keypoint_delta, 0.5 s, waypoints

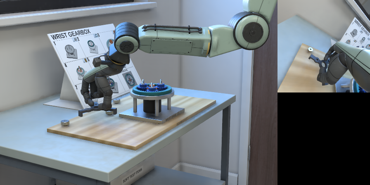R -134 387 1377, -2 100 2, -65 -3 76, 18, tips 23 30 129, 23 81 131, 8 53 80, -13 50 71. Camera 451, 0 24 97, 100 2 0

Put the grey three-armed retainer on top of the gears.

R556420531495499516503500480t499504498i500493497m500500497r500501496
